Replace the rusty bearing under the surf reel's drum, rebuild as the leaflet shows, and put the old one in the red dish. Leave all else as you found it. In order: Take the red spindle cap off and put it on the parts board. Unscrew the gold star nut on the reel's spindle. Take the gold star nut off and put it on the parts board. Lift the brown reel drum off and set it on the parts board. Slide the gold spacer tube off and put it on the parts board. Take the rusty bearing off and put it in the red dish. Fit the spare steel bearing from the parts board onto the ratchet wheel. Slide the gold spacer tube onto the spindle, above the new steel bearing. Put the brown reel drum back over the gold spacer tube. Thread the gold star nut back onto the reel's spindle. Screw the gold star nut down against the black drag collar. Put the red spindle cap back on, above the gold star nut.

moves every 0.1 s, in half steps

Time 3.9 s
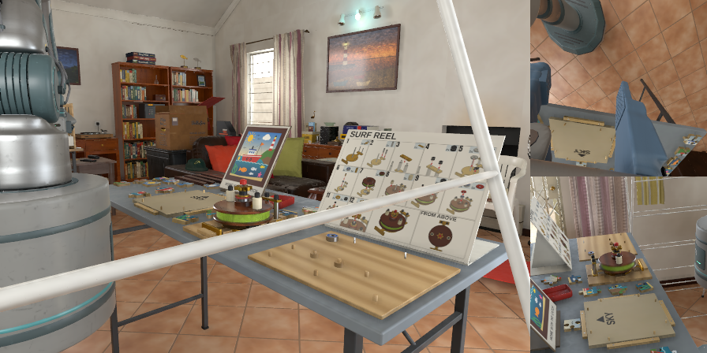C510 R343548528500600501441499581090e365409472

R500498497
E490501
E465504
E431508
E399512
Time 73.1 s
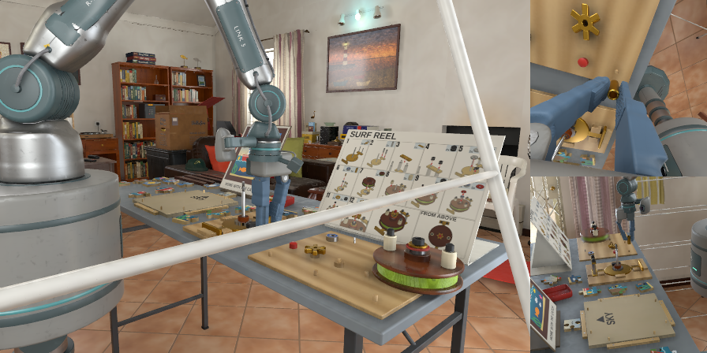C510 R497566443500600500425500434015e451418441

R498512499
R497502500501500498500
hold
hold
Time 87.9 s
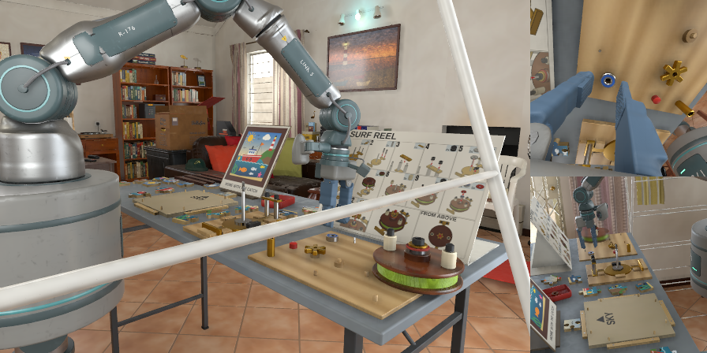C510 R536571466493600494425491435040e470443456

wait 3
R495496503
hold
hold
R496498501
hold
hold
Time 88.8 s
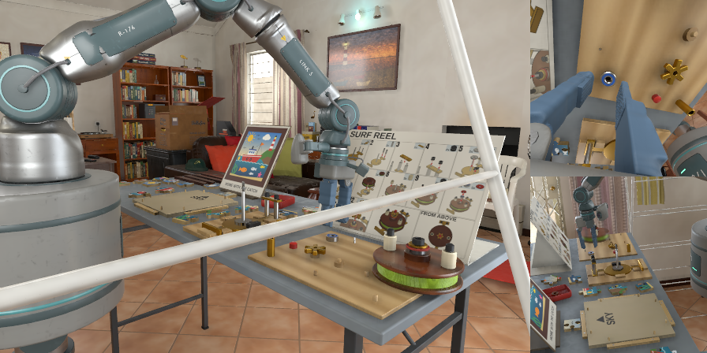C510 R535571467493600494425491435040e470442456

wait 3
R498510500
R498526500
R498540500
R500540500
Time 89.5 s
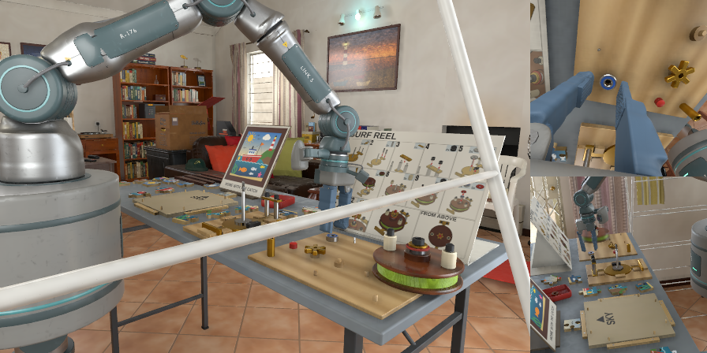C510 R535574466493600494425491435040e472445456

R500532502
R502518502
R500506502
hold
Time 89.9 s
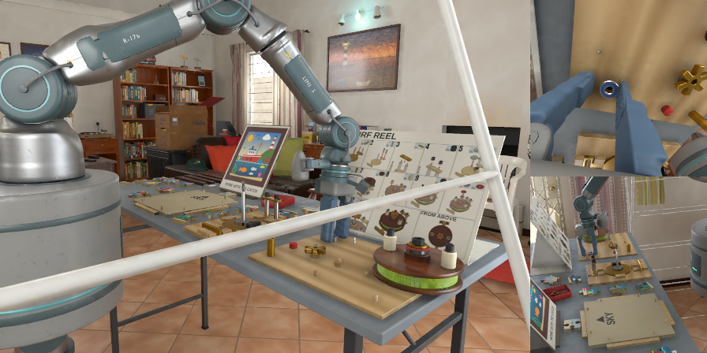C510 R536581467493600494425491435039e473449457

hold
hold
R498498501500500500483
hold
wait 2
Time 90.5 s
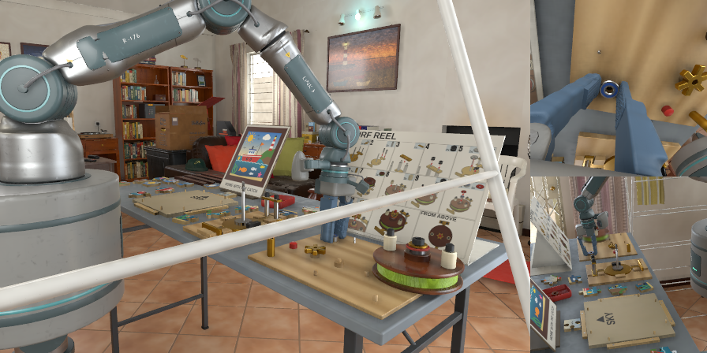C510 R536581467494600494425491435029e473449457

hold
hold
hold
R498498500500500500490
hold
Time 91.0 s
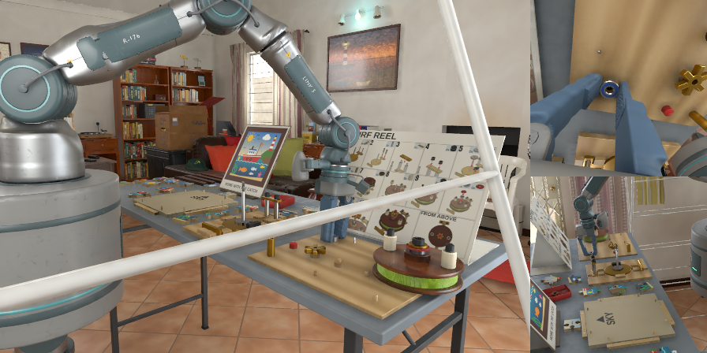C510 R536581467493600494425491435028e473449457

hold
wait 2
R498482500
R496462501
R487438505
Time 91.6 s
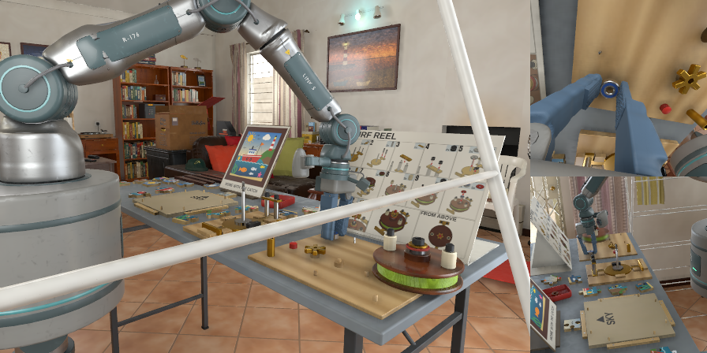C510 R536578467494600494425491435028e472447457

R473428512
R447430525
R421440536
R404444544
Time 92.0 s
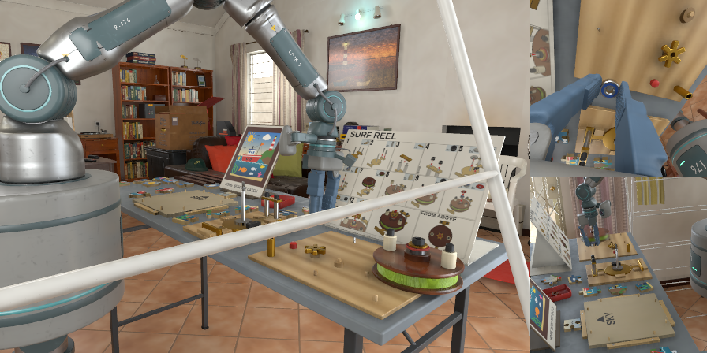C510 R526565471494600494425492435028e463434458

R401444546
R400444545
R400446545
R400444545
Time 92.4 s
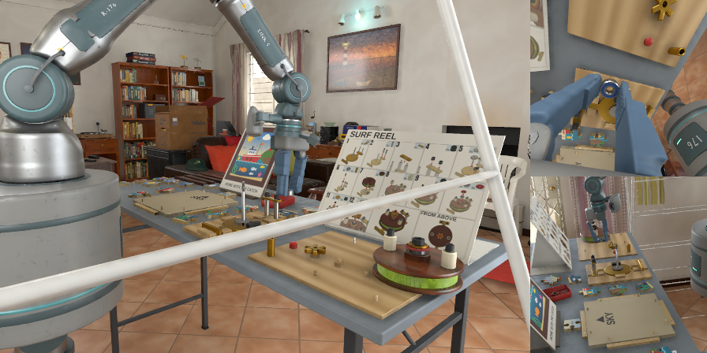C510 R507554481494600494425492435028e449420462

R402446547
R407448544
R414454538
R431470531
